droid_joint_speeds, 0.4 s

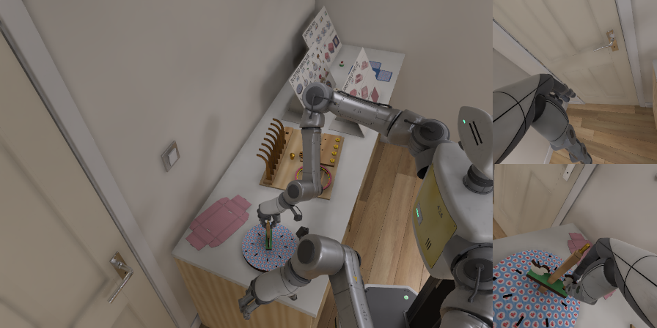R joints 82 54 -121 120 16 -58 121, 597 -169 109, 4 0 -100, 100 1 4, 0, tips 17 39 134, 18 57 136, 7 48 70, -11 45 62. L joints 70 72 -50 137 65 -100 92, 569 250 414, 0 0 -100, -96 -29 0, 104, tips 9 10 133, 25 -112 135, 6 -113 135, -11 -113 131. Torso joints 804. Base. Camera 531 625 1310, 11 -68 -73, -99 -8 -7

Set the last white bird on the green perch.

[0.00, 0.00, 0.00, 0.00, -0.02, 0.00, -0.01, 1.00, 0.000, 0.000, 0.000, 0.000, 0.000, 0.000, 0.000, 0.000, 0.000, 0.000, 0.000, 0.000, 0.00, 0.00, 0.00, 0.00, 0.00, 0.00, 0.00, 0.00, 0.000, 0.000, 0.000, 0.000, 0.000, 0.000, 0.000, 0.000, 0.000, 0.000, 0.000, 0.000, 0.000, 0.000, 0.000, 0.000]
